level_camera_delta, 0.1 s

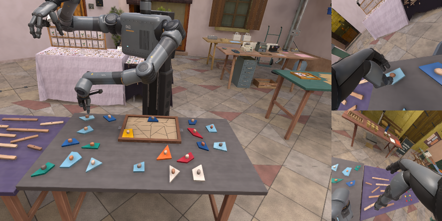R -532 147 925, 0 100 0, -49 0 -87, 96, tips 17 -13 122, 29 106 123, 6 107 125, -13 40 67. L -458 601 1025, 0 100 0, 53 0 -85, 27, tips 16 -25 123, 25 -68 125, 6 -68 124, -13 -40 66. Base. Camera 674, 3 49 87, 100 -6 0

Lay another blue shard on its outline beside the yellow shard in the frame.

R501500500500500500500t500500500r500500501 L490515506500506500501t500500500i501499500m500501500r500500500 B500500500
